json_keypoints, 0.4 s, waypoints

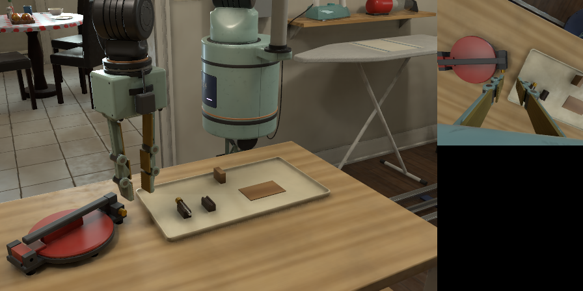R 595 624 97, 1 1 -100, -96 -28 -1, 38. Camera 808 1423 538, -41 -82 -40, -89 45 0
{"arm": {"points": [594.5, 622.7, 217.4, 623.3, 632.1, 97.7, 567.6, 615.7, 97.1]}}

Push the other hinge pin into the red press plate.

{"arm": {"points": [515.9, 605.2, 214.0, 545.7, 606.0, 94.0, 486.0, 604.2, 94.0]}}
